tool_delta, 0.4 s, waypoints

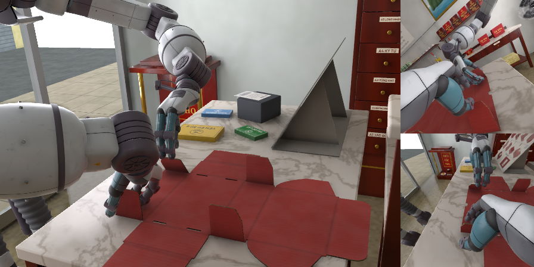R -193 448 759, -49 86 14, 52 16 84, 50, tips 21 23 153, 30 93 155, 6 93 154. L -99 396 914, -9 92 -39, 19 40 90, 35, tips 24 -38 150, 30 -93 155, 6 -94 155. Base. Camera 482, -2 36 93, 100 6 0

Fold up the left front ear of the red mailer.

R496502509502501501512t500500500m496524504 L501502538502500500514t497515503i500500500m500500500 B500500501
